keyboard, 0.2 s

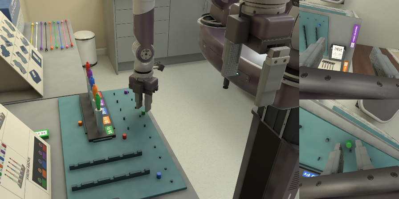R -15 598 894, 1 100 0, 84 0 -54, 28. L 166 237 430, 0 100 -1, 30 -1 -95, 94. Base. Camera 644, 1 54 84, 100 -1 0

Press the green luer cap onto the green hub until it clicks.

R> f11
